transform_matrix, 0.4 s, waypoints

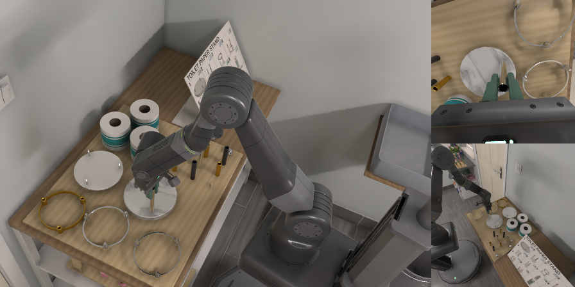R 508 104 896, 0 0 -100, 0 100 0, 17. Base. Camera 39 702 2066, 27 -58 -76, -83 -54 11
matrix: -1.000 -0.001 0.000 0.508 -0.001 1.000 0.004 0.104 0.000 0.004 -1.000 0.896; gripper: 0.017
base: 0.000 0.000 0.000

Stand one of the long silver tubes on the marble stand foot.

matrix: -1.000 -0.001 0.002 0.508 -0.001 1.000 0.001 0.103 -0.002 0.001 -1.000 0.873; gripper: 0.000
